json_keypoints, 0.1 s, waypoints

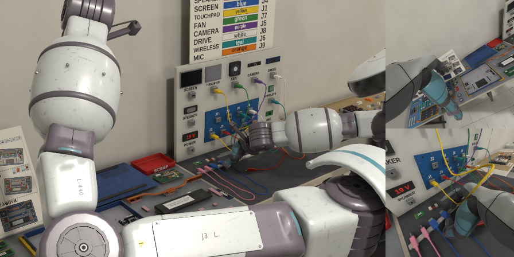R 930 -287 19, 49 29 -82, 50 -87 -1, 19, tips 24 31 134, 25 85 135, 9 55 93. L 609 461 482, 0 0 -100, -100 0 0, 119, tips 21 14 152, 30 -130 154, 6 -130 154. Base. Camera -397 959 887, 72 -58 -38, -63 -78 1
{"right": {"points": [870.5, -321.7, 117.3, 920.0, -269.8, 19.1, 939.5, -303.5, 18.9], "thumb": [24.1, 30.6, 133.8], "index": [25.3, 85.3, 135.3], "middle": [8.8, 54.6, 93.0]}, "left": {"points": [609.2, 461.0, 601.8, 539.7, 461.1, 481.8, 678.7, 461.2, 481.7], "thumb": [21.5, 13.7, 151.9], "index": [29.9, -129.7, 153.6], "middle": [5.8, -130.2, 154.5]}, "base": [0.0, 0.0, 0.000]}

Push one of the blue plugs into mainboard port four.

{"right": {"points": [873.8, -320.4, 116.8, 923.9, -268.9, 18.8, 943.3, -302.6, 18.7], "thumb": [24.2, 30.4, 133.8], "index": [25.2, 85.4, 135.3], "middle": [8.8, 54.2, 92.7]}, "left": {"points": [608.8, 460.6, 602.2, 539.4, 460.7, 482.1, 678.4, 460.7, 482.2]}, "base": [0.3, 0.0, 0.001]}
